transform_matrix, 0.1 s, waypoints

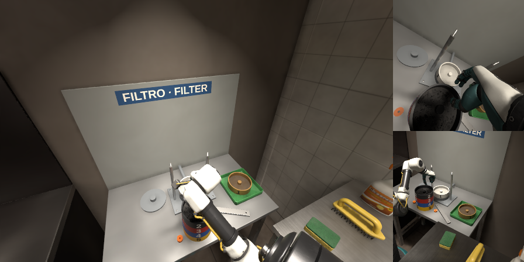R 396 -331 216, 1 0 -100, 89 -45 1, 36, tips 15 21 124, 23 72 126, 7 72 126, -10 40 66, -21 39 60. Base. Camera 61 -62 790, 66 -54 -52, -63 -78 0
matrix: 0.454 0.891 0.008 0.396 0.891 -0.454 -0.002 -0.331 0.002 0.008 -1.000 0.216; gripper: 0.036; thumb: 0.015 0.021 0.124; index: 0.023 0.072 0.126; middle: 0.007 0.072 0.126; ring: -0.010 0.040 0.066; little: -0.021 0.039 0.060
base: 0.000 0.000 0.000

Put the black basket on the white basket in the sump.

matrix: 0.493 0.870 0.001 0.357 0.870 -0.493 0.005 -0.310 0.005 -0.001 -1.000 0.194; middle: 0.007 0.073 0.126
